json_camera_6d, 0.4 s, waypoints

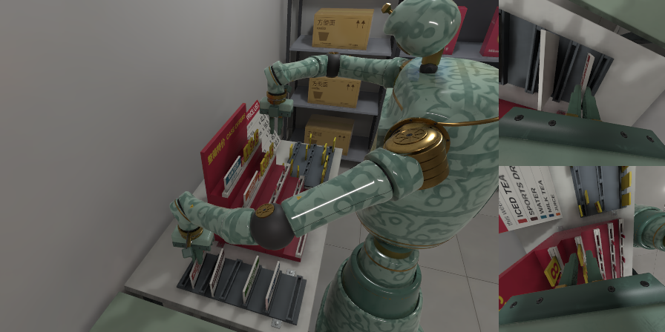R 98 -129 1134, 3 81 58, 95 16 -28, 16. L -157 283 934, 4 82 57, -98 -8 18, 5. Base. Camera 824, -3 -81 -58
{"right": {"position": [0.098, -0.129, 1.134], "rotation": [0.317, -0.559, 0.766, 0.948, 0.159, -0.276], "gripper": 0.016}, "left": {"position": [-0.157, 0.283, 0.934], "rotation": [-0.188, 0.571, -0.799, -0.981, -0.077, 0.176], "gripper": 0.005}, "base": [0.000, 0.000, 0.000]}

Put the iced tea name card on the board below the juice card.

{"right": {"position": [0.155, -0.133, 1.221], "rotation": [0.286, -0.562, 0.776, 0.958, 0.136, -0.254], "gripper": 0.016}, "left": {"position": [-0.156, 0.277, 0.930], "rotation": [-0.187, 0.570, -0.800, -0.982, -0.077, 0.175], "gripper": 0.000}, "base": [0.000, 0.000, 0.000]}
